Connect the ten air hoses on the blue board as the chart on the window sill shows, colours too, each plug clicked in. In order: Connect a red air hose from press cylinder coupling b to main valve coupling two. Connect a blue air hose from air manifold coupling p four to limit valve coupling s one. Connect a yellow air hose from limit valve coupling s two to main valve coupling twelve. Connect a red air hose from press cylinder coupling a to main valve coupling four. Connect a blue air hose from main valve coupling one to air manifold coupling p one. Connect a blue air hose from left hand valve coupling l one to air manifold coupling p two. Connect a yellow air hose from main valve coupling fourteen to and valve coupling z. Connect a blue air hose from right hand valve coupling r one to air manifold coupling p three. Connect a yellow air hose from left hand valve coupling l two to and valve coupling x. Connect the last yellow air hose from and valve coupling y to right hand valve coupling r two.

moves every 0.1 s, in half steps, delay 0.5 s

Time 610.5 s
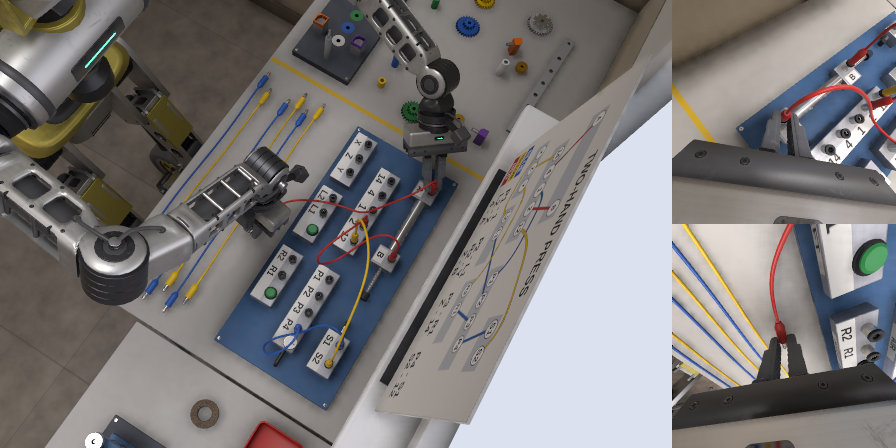C571 R480785343487598485575500434011e441704303 L566776363510576436401500485011e512718449

hold
hold
R503502500500500500510
R503502500500500500504
hold
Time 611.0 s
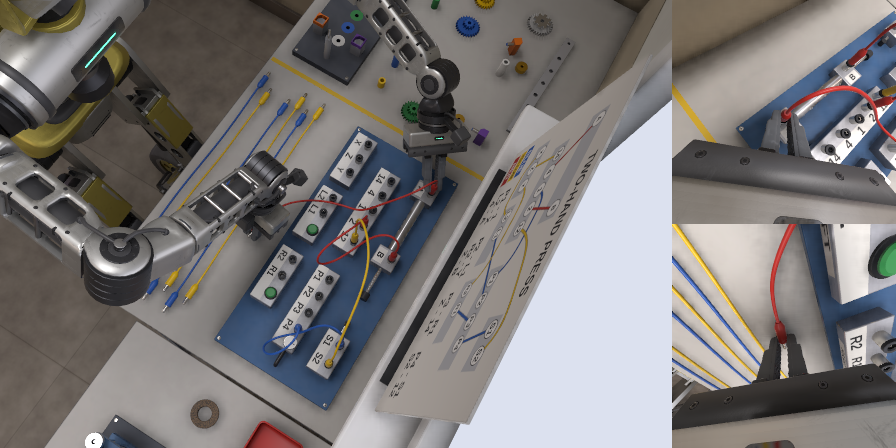C571 R480789343487598485575500434011e441706303 L566776363510576436401500485011e512718449

hold
R501500501
R507500507497500503500
R512498514493500507500
R510498512485500513500
R507498507476500519500
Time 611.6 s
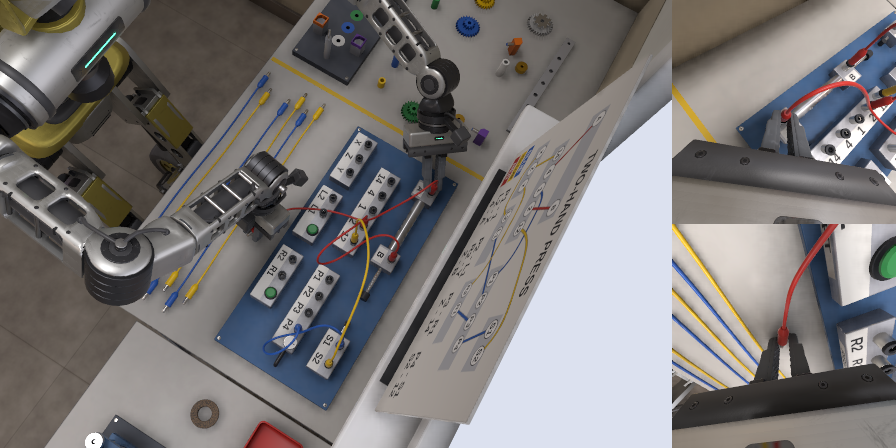C571 R480790343487598485575500434015e441707303 L566776363510576436401500485011e512718449

R503498503472500523500
R500498500474500525500
R499498499474500525500
R500498497472498523500
R500500500472498523500
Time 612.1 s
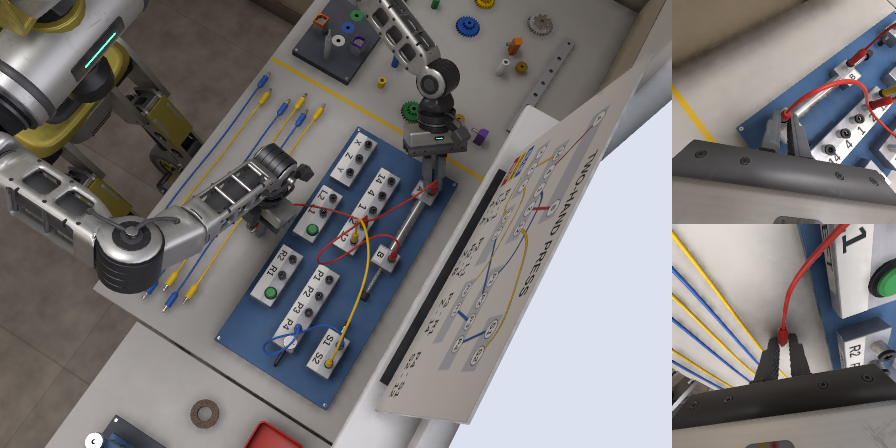C571 R482789345482596480575500434015e445707309 L566776363510576436401500485011e512718449

R500500500474500522500e518526574
R500500500475500521500
R501498499481500518500
R500500500489500512500
hold
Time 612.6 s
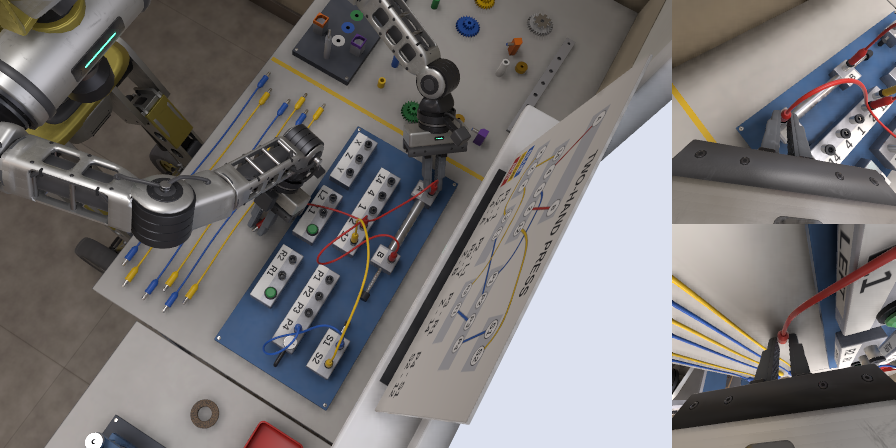C571 R482789345461582457575500434015e454712327 L566776363510576436401500485011e512718449

hold
hold
hold
hold
hold
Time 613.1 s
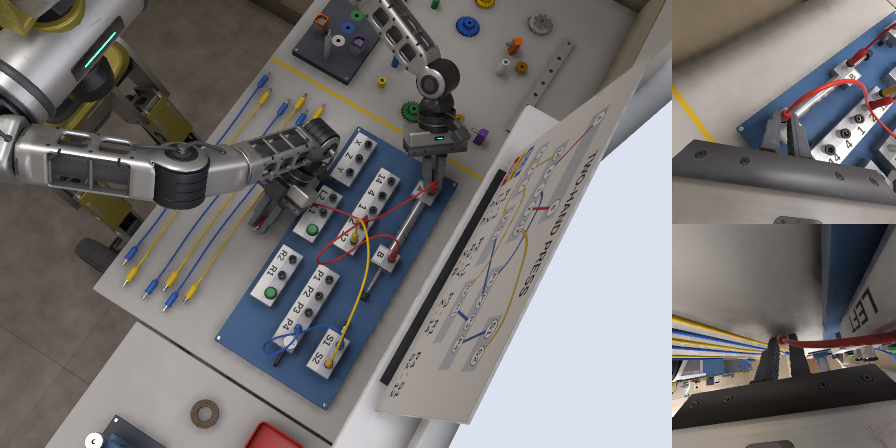C571 R482788345448564443575501434015e456720343 L566776363510576436401500485011e512718449

R510500507500504497504e499514507
R516500512499510499500e496532521
R510502510500508500500e496530513
R504502504e500516506
R501502501e500506503
R501504501e499506501
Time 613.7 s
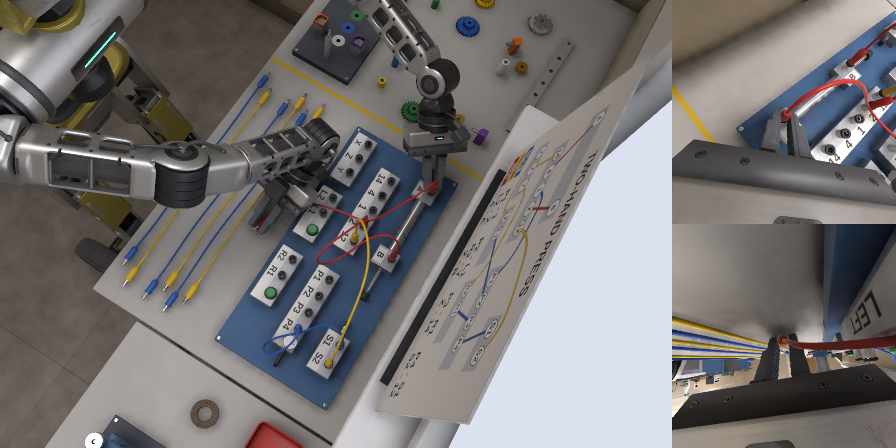C571 R482788345449564443575500433015e456720343 L566776363510576436401500485011e512718449

hold
hold
hold
hold
hold
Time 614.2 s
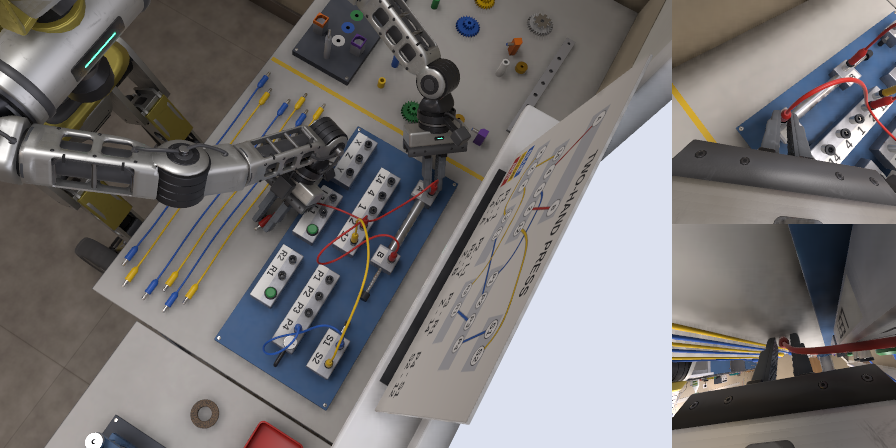C571 R484788347446564445572500430019e455725345 L566776363510576436401500485011e512718449

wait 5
R500504500500500500481
hold
hold
hold
R504494501503502497500
R509476505503504494500
R516462509504506487500
R523458514508512477500
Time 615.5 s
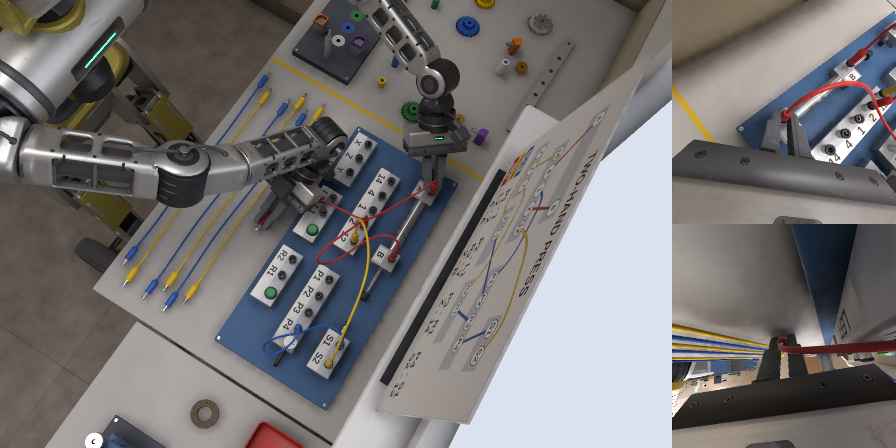C571 R484789347446564445572500430011e455726346 L566776363510576436401500485011e512718449

R527460515509516470500e502448466
R530464518510516469500
R532470519510516469500
R534474519510516469500
R537476519510516469500
